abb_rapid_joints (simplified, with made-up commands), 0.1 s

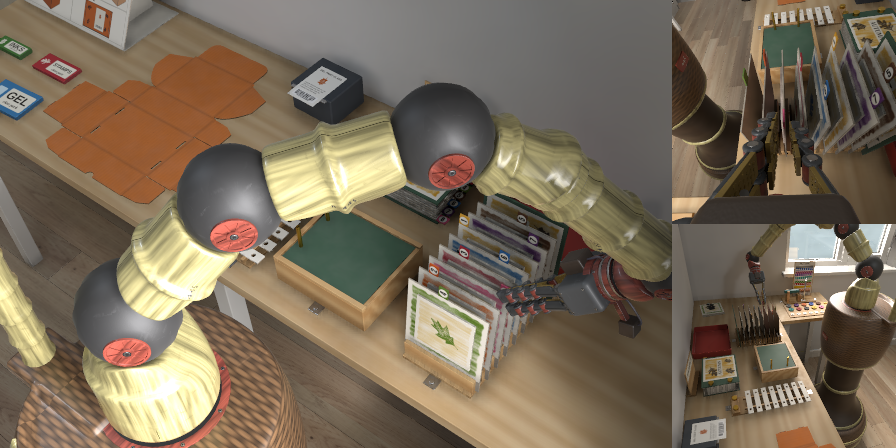R joints 45 42 26 71 28 80 -147, 500 -286 983, -6 70 -71, 100 -1 -9, 14. Torso joints 324. Base. Camera -253 -620 2075, 49 45 -75, 61 -79 -8
MoveAbsJ [44.9,42.2,25.7,70.7,28.0,79.6,-147.0], v10, fine, tool0;
g_MoveTo 13.8;
Set_torso [324.2];
Set_base [0.0,0.0,0.0];

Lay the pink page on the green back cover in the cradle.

MoveAbsJ [44.1,42.0,27.0,71.9,28.7,77.4,-147.6], v150, fine, tool0;
